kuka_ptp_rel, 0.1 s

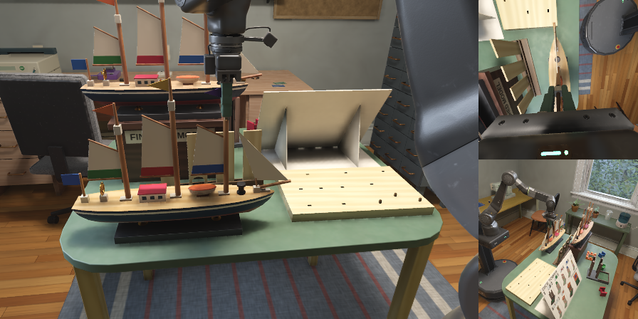R joints -26 41 65 1 74 119, 587 192 306, 0 1 -100, -100 6 0, 14. Torso joints 511. Base. Camera -97 303 524, 88 -18 -44, -19 -98 2

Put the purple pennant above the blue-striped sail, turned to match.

PTP_REL {A1 0.03, A2 0.14, A3 0.28, A4 0.00, A5 -0.42, A6 -0.03}
GRIP(0.0)
